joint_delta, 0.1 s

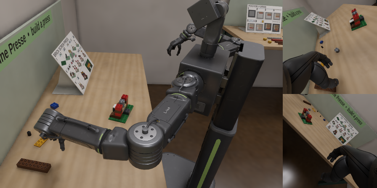R joints 97 119 -86 122 112 -68 -33, 310 -438 202, 0 0 -100, 82 57 0, 40, tips 13 13 105, 20 65 105, 5 65 105, -9 34 55, -18 33 50. L joints 78 92 -83 89 116 -63 -51, 429 497 130, -7 3 -100, -75 65 7, 40, tips 12 -13 104, 20 -65 105, 6 -65 105, -9 -34 56, -18 -33 50. Torso joints 618. Base. Camera -35 856 737, 33 -76 -56, -89 -44 8

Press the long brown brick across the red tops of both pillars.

R500499499499500500499499t500500500m500501501r500500500l501500499 L500500500501499500501501t501500500m500499500r500500500l500500500 B484547473
